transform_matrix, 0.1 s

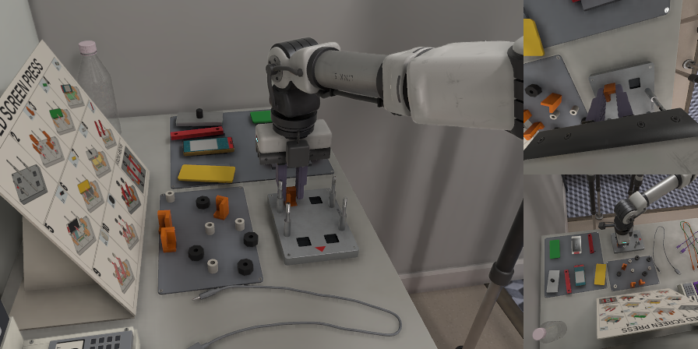R 633 60 787, 0 0 -100, -97 -25 0, 19. Base. Camera 619 706 1268, 8 -82 -57, -100 -10 0
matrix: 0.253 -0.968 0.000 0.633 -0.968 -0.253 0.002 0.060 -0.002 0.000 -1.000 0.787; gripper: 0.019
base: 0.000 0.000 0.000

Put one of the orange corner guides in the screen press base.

gripper: 0.034
